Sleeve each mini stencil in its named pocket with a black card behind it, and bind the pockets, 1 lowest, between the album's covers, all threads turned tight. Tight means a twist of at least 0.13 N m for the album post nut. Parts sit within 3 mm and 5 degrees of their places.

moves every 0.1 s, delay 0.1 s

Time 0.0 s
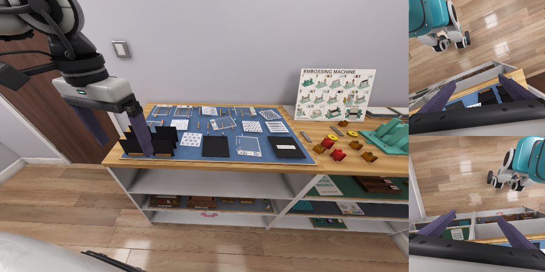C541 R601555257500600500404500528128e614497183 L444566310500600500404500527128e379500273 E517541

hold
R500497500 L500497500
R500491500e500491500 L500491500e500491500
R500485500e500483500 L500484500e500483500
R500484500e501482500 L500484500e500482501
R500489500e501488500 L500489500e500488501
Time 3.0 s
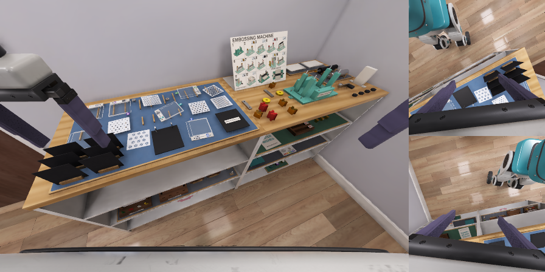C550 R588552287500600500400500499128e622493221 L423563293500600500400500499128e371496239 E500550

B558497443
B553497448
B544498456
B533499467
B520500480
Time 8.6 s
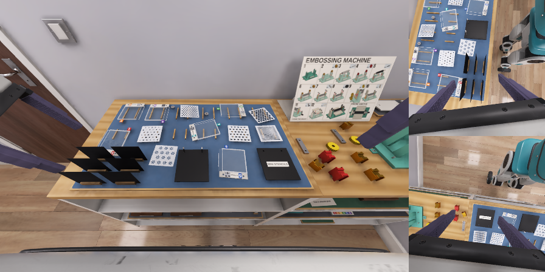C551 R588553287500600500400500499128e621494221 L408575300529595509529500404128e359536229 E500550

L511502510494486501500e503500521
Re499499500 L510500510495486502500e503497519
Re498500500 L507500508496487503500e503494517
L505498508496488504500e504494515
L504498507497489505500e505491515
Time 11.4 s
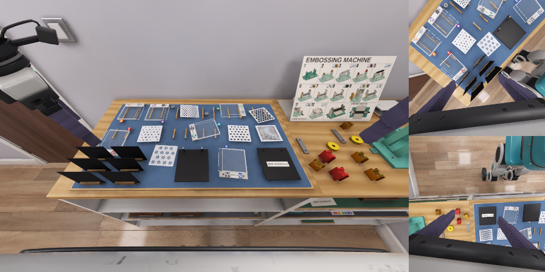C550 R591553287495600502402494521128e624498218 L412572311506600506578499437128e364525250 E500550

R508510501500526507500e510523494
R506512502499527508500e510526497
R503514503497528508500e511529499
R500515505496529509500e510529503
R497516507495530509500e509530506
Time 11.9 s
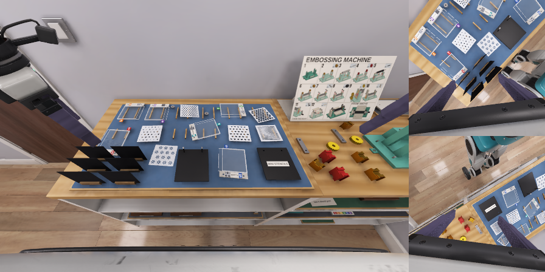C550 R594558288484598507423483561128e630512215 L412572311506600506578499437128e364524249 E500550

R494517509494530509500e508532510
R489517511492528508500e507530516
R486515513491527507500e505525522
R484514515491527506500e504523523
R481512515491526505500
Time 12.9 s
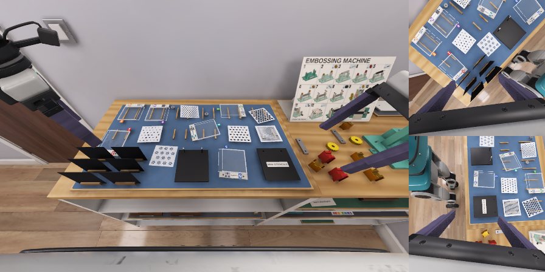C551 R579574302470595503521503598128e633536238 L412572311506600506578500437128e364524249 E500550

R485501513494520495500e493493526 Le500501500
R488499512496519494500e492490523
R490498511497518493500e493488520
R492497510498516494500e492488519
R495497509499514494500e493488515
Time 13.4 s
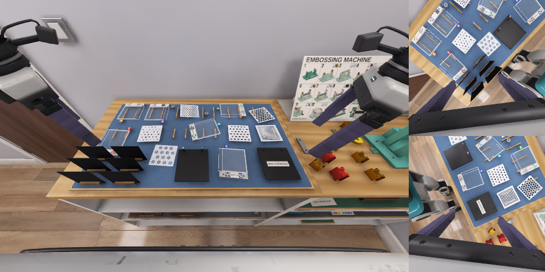C551 R571574309482598503556508582128e629532252 L412572311506600506578500437128e364524249 E500550

R497497507500513494500e494490512
R498497506501511495500e495489508
R498498504501508497500
R499498503501505498500
R500499502500503498500
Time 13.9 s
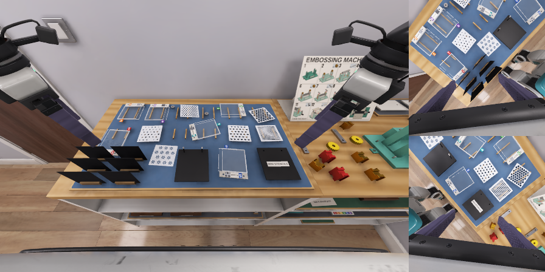C551 R569572313493600506574501567128e626526259 L412572311506600506578500437128e364524249 E500550

hold
hold
hold
L499501501501503501497
L498503503501506501500
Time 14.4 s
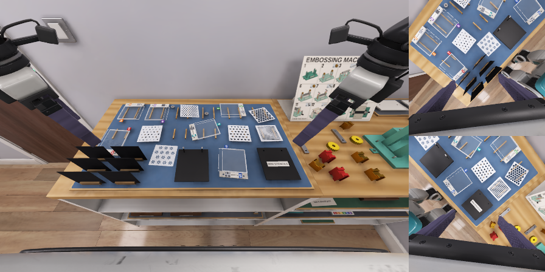C551 R569572313495600506576500565128e625525260 L412572311506600506578500437128e364524249 E500550

L497504505502511501500
L496506506503515501500
L495507507503517502500
L495507507503518502500
L495507508503518502500
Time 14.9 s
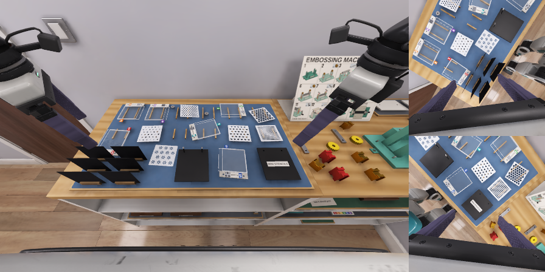C550 R569572313495600506576500565128e625525260 L410574314505599509561504421125e364525249 E500550

L495507508503518502500
L495507508503518502500
L495507507503518502500
L494507507503518503500
L494507508503517503500
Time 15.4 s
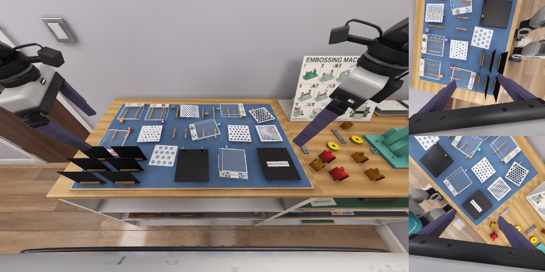C551 R569572313495600506576500565128e625525260 L408578318505599513530511405125e363527248 E500550

L495507508503518503500
L495507508503518503500
L495506507503518503500
L495507507503518503500
L495507508503518504500
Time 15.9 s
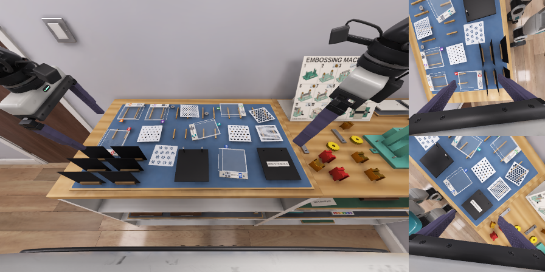C551 R569572313495600506576500565128e625525260 L405582322505598517495517402125e363529248 E500550

L495507508503517504500
L495507508503517504500e500498499
L494507507503518504500
L495506507503518504500
L495507507503518504500
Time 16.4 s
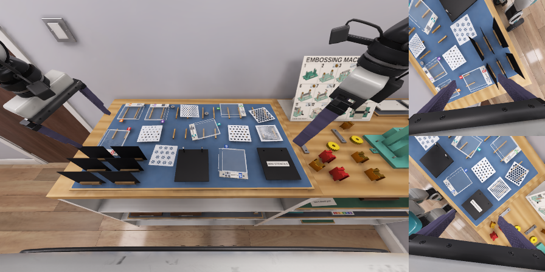C551 R569572313495600506576500565128e625525260 L402586327504598521461521410125e363529247 E500550

L495507508503518504500
L495507508503517504500
L494507507502517505500
L494506507503518505500
L495507508503518505500
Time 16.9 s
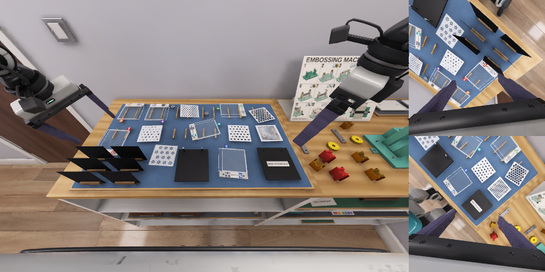C551 R569572313495600506576500565128e625525260 L399589330504597524434521428125e362531247 E500550

L495508508503517505500
L495509508503517505500
L495511507503517506500
L494513507502517506500
L495513508502517505500
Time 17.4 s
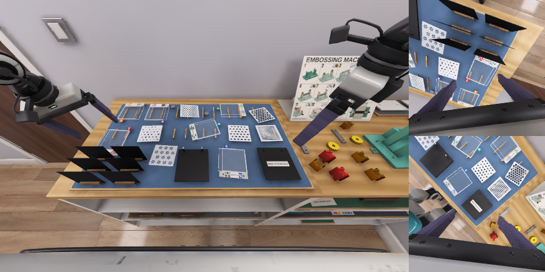C551 R569572313495600506576500565128e625525260 L396595335503596529410515459125e362532247 E500550

L495514508503518505500
L495514508503518506500
L495515507503517506500
L496515507503516506500
L496516506502513505500
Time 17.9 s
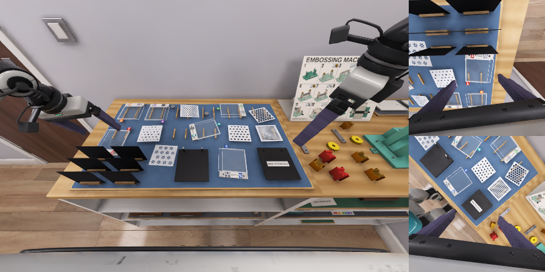C550 R569572313495600506576500565128e625525260 L393603339503595532401506492125e363534248 E500550

L497515504501509503500e502499502
L498512502501505502500
L500507501
L500504500
L500501500
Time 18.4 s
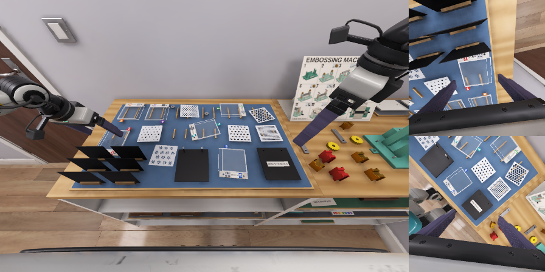C551 R569572313495600506576500565128e625525260 L392610341502594534400500507125e363535249 E500550

hold
L500500500
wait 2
L500505500
L500511499
L500518499
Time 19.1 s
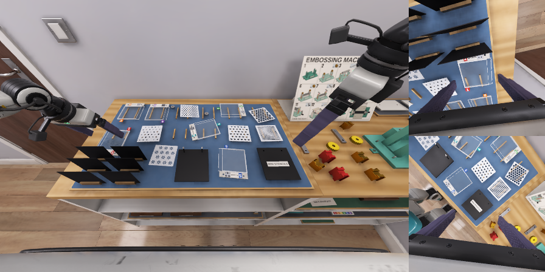C550 R569572313495600506576500565128e625525260 L391612341502594534400500507125e363535249 E500550

L500522500
L500521500
L500517500
L500511500
L500505500
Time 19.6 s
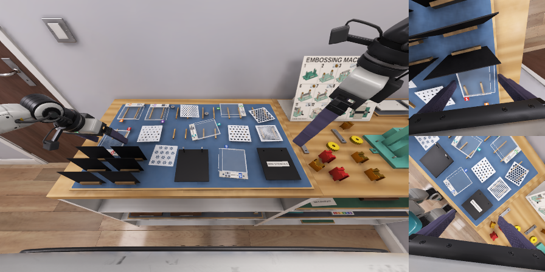C551 R569572313495600506576500565128e625525260 L391621341502594534400500507125e364538251 E500550

hold
hold
L500500500500500500483
hold
L500501500
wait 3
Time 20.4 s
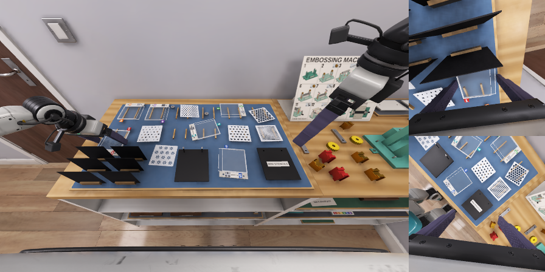C551 R569572313495600506576500565128e625525260 L391623341502594534400500507111e364538251 E500550

hold
L500500500500500500496
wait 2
L500496500
L500492500
L502483499500499500500
L504473499499497499500
L506462498498493498500
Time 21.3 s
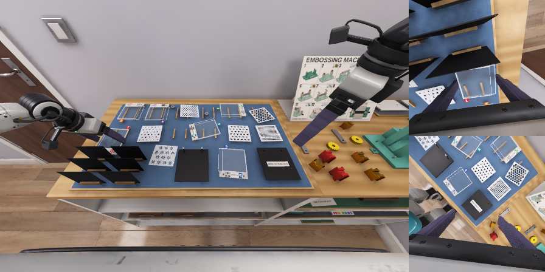C551 R569572313495600506576500565128e625525260 L392620341502594534400500507111e363537250 E500550

L509456497498490497500
L511458496497488496500
L513464495496487496500
L515476495496485495500e504489508
L517487496496483495500
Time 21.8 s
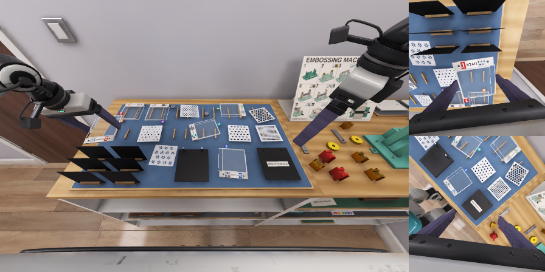C550 R569572313495600506576500565128e625525260 L397597339502595530401506487111e364533251 E500550

L517493495496483495500
L517496495496483495500
L517498495497483496500
L518498494497483496500
L517498494496482496500
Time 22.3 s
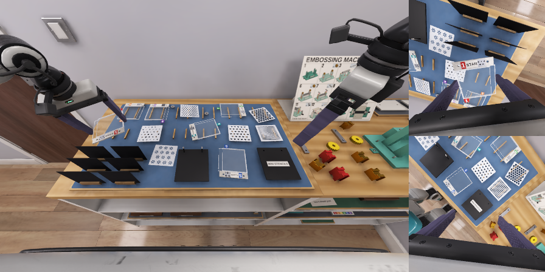C550 R569572313495600506576500565128e625525260 L407593336501597524412513455111e366529256 E500550

L517497495496482496500
L517498495496482496500
L517497495496483496500
L517497494496483497500
L517497494496482497500
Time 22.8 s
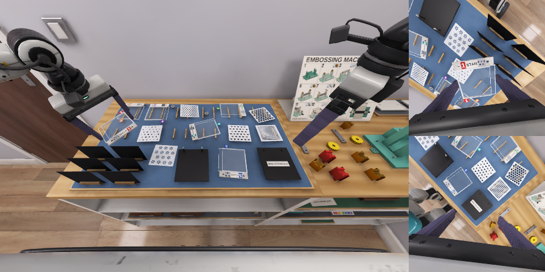C551 R569572313495600506576500565128e625525260 L415592334501598518431514429111e369528262 E500550

L517498494496482497500
L517498495497482497500
L517498495497482498500
L517497494496482498500e509493511
L517498494496482498500
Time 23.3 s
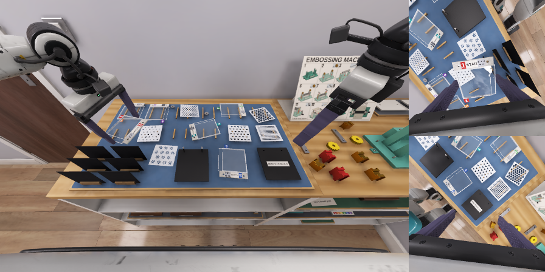C551 R569572313495600506576500565128e625525260 L425590330501599511463511408111e373526268 E500550

L517499494496482499500
L517500495496482499500
L517500495496482499500
L517501494497482499500
L517501494497482499500
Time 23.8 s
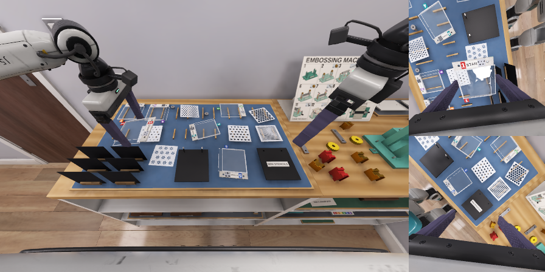C551 R569572313495600506576500565128e625526260 L435590327501600504497504400111e379524274 E500550

L517500495496482500500
L517500495496482500500
L517501494497482500500
L516501494497481501500e512494509
L517501494496482501500
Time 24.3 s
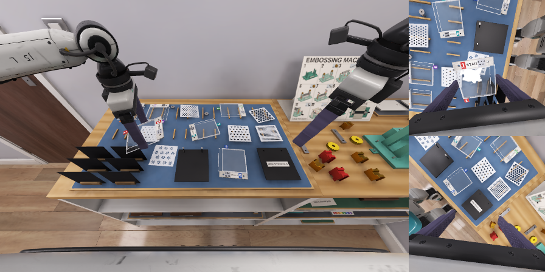C551 R569572313495600506576500565128e625526260 L444590324501600498529498404111e384523280 E500550

L517500495496482501500
L517501495497482501500
L516501495497482501500
L517502494497482501500
L517502494497482502500
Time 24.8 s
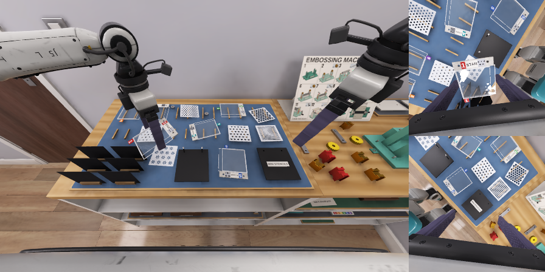C551 R569572313495600506576500565128e625525260 L454591321501600491563493423111e391521285 E500550

L517503495496482502500
L517504495496482502500
L517505494497482503500
L517507494497482503500
L517511495497482503500
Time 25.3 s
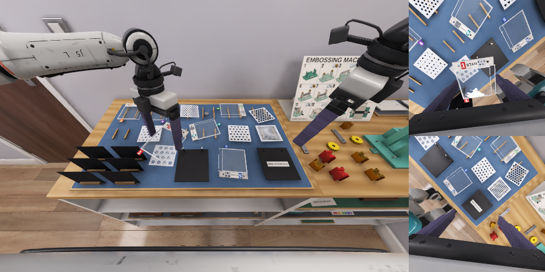C551 R569572313495600506576500565128e625525260 L462592319501599485584491447111e399521290 E500550

L517515495496482503500
L517518494496482503500e517502508
L517521494497483504500e518503508
L516521495498484504500e516510508
L515520495498485503500e514511507
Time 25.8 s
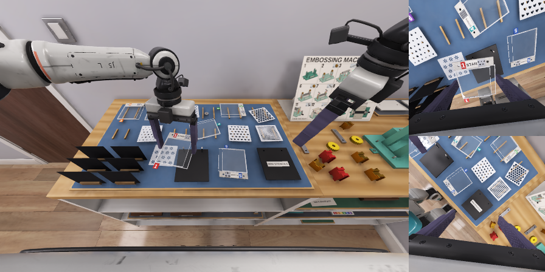C551 R569572313495600506576500565128e625525260 L473601315500597478598496482111e408523294 E500550

L511514497498488502500
L506509498499493502500
L503504499500497501500
L501502500500499500500
hold
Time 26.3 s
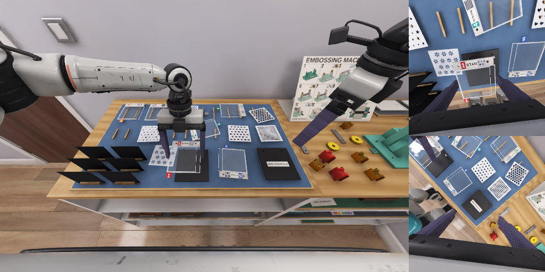C551 R569572313495600506576500565128e625526260 L478608314500597475600500501111e413527297 E500550

L500500500
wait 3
L503501500500499500500
L507503500
L511505500
L513507500
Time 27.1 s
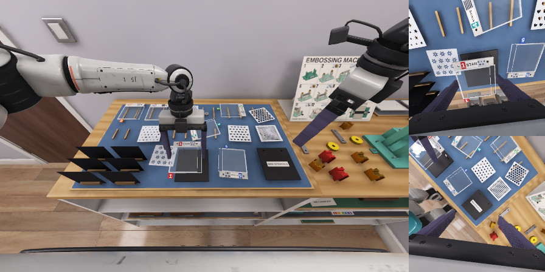C550 R569572313495600506576500565128e625526260 L480609314501597475600500502111e414527297 E500550

L510507500
L506506501
L503505501
L501503500
L500502500
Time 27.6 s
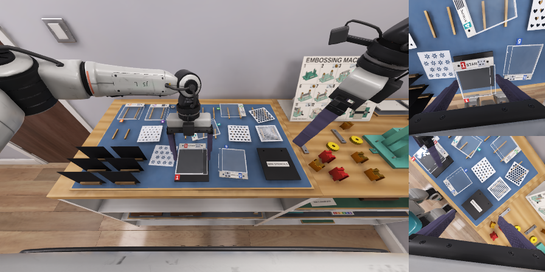C551 R569572313495600506576500565128e625526260 L484612314500597475600500502111e418529299 E500550

hold
hold
hold
L500501500
L500503500
L500505500
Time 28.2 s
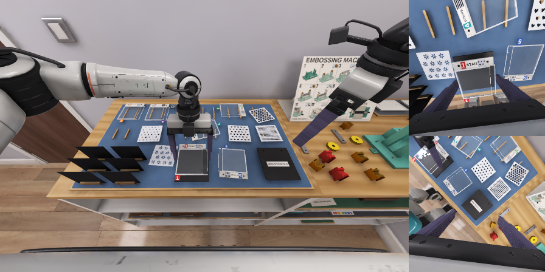C551 R569572313495600506576500565128e625526260 L484613314501597475600500502111e418530299 E500550

L500507499
L500510499
L500513500
L501513500
L500511500
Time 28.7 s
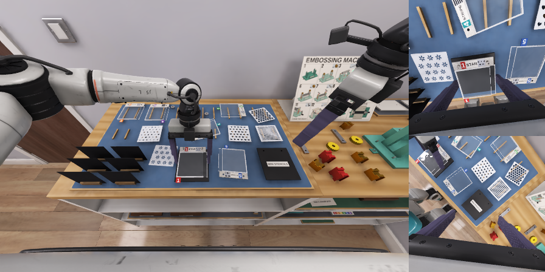C551 R569572313495600506576500565128e625526260 L484619314501597475600500502111e419532299 E500550

L500508500
L500504500
L500502500
hold
hold
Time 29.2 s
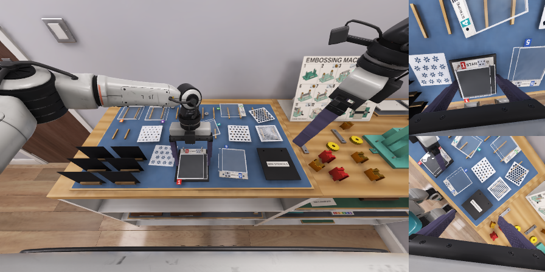C551 R569572313495600506576500565128e625526260 L484622314500597475600500502111e419534299 E500550

hold
L500500500500500500513
hold
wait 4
L500498500
L500495500
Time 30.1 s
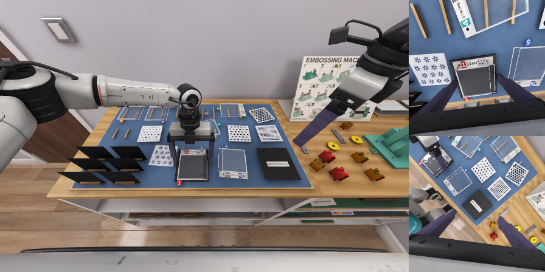C551 R569572313495600506576500565128e625526260 L484622314501597475600500502124e419534299 E500550

L500489500
L499481500
L494474498
L486472495501500500500
L475473492503500500488
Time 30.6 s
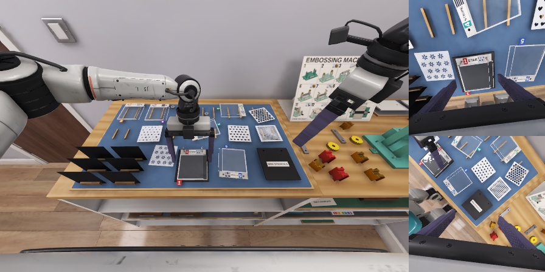C551 R569572313495600506576500565128e625526260 L483614313501597475600500502124e417530298 E500550

L465477489504500500500
L459479487505500500500
L457480486505500501500e458483475
L456481486505500501500e458486471
L456483485504500501500e457491467
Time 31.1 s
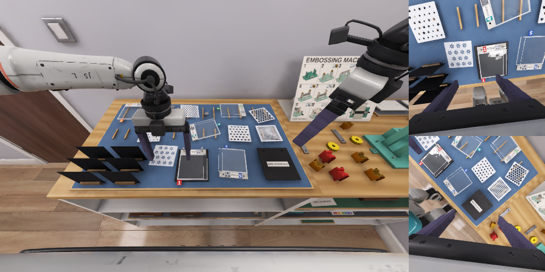C551 R569572313495600506576500565128e625526260 L464601307501599484600500502112e396520288 E500550

L455486485505500500500e459495463
L454489486505501501500
L454490485505501501500
L455491486505500501500
L461494487504500501500
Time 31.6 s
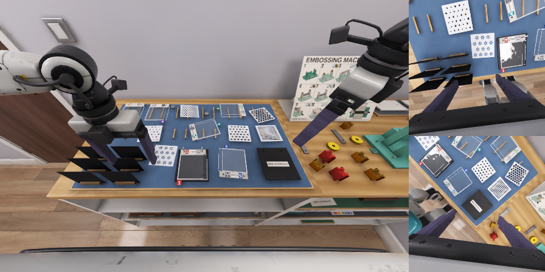C551 R569572313494600506576500565128e625526260 L439593299500600495600500501112e373519266 E500550

L470499490503500501500
L481504495
L492506498
L498505500
L500502500500500500500
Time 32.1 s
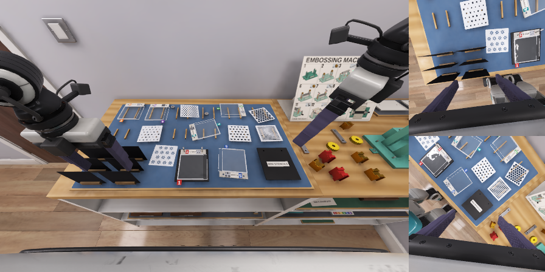C550 R569572313495600506576500565128e625526260 L426593294500600500600500502112e364525251 E500550

L500501500
hold
hold
hold
L499504500
L498509500
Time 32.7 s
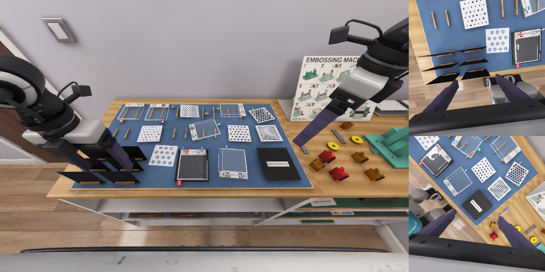C551 R569572313495600506576500565128e625525260 L425594294500600500600500502112e364525250 E500550

L498514499
L498517499
L499516500
L499513500
L500509500
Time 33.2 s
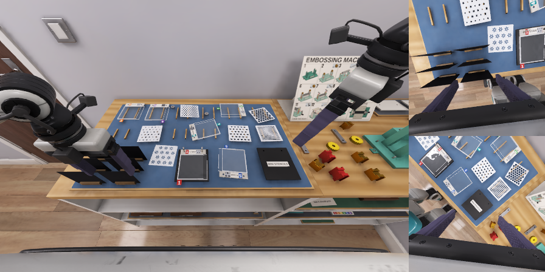C551 R569572313495600506576500565128e625525260 L424601294500600500600500502112e364528250 E500550

L500505500
hold
hold
L500500500500500500484
hold
hold
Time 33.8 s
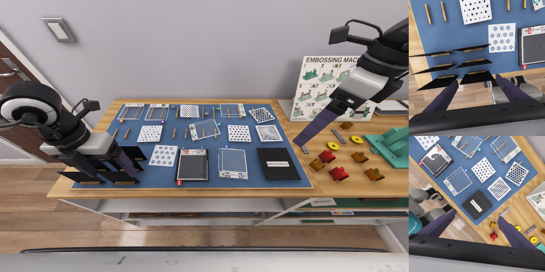C551 R569572313495600506576500565128e625525260 L424604294500600500600500502112e364528250 E500550

hold
hold
L500500500500500500495
L500500500500500500494
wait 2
R494502498500497501486 L500497500
R487506496500494502500 L501493500
R478510494500490503500 L505487500
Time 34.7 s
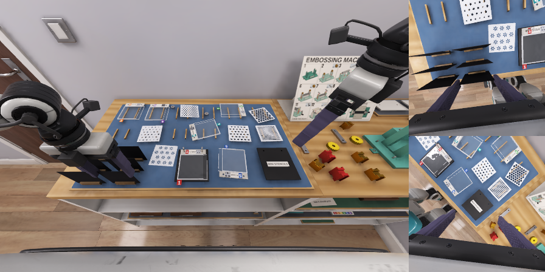C551 R568572313494600506575500567128e625526260 L424603294500600500600500502099e364528250 E500550

R470513492500487504500 L512484500e505488509
R465515490501485505500 L524485500500501500500
R463515489501484505500e495502510 L534489500500502499500
R462515490501483505500e493502513 L537493501500504496500
R462516490501483505500e491503515 L533497501500507494500
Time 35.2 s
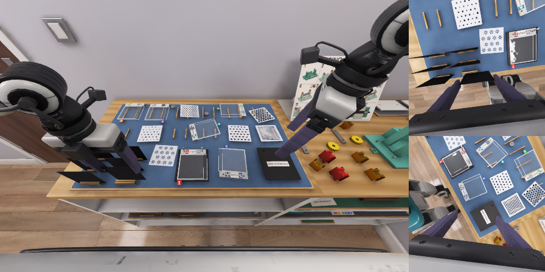C550 R552579308486599505556504583114e623527264 L434596294500600500600500500099e368522258 E500550

R462516489502484506500e492505513 L526498501501511491500
R463515489503484506500e490506514 L520499500502513489500
R463515489503484506500e489506515 L517499500502514488500
R462516490503484506500 L516500501502514488500
R463516490503484506500 L516500501503514488500
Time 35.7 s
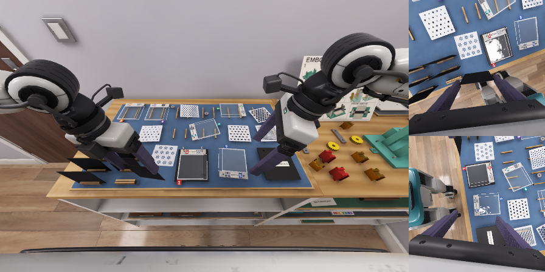C550 R533587303476597503529505595114e617529273 L447595294514599501597486482099e370523261 E500550

R464515490503485505500 L516500500504514488500
R469515491503487505500 L516500500505514488500
R476514493503490504500 L516500501505514489500
R485511496 L516501501506513489500
R493507499500498501500 L516501501507513488500
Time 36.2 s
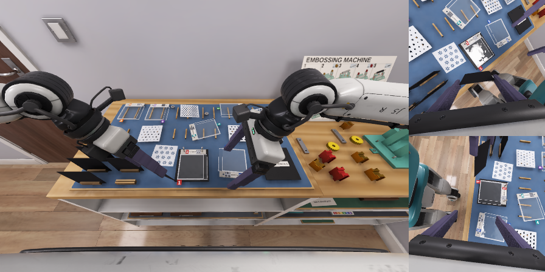C550 R513597297466594500500500600114e609535282 L457595295538593500582467453099e367528257 E500550

R498504500 L516502500507513488500
L516503501507512489500
L516503501508512489500
L515502501509512488500
L515502501509511488500
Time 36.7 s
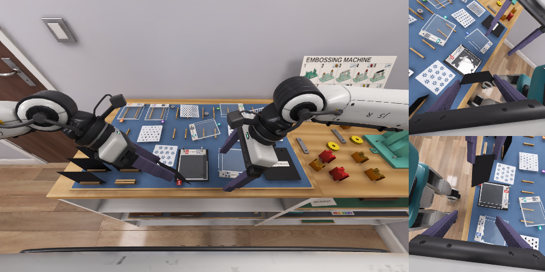C551 R511599296466594499498500600114e608536283 L466596295557582501559460430099e365533254 E500550

L515502500509511489500
L516502500510511489500
L515501501511510488500
L515501500511510488500
L515502500511509489500
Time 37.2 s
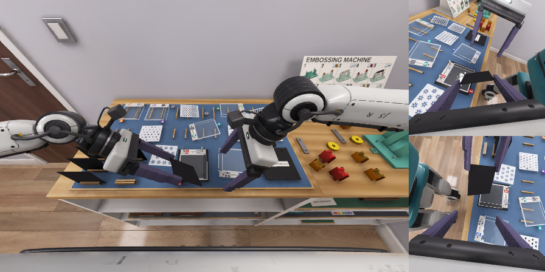C551 R511599296466594499498500600114e608536283 L474597296572569501536464414099e364538252 E500550

L515502501512509489500
L515501501513508488500
L515501501513507488500
L514502500513507489500
L514501500513507490500
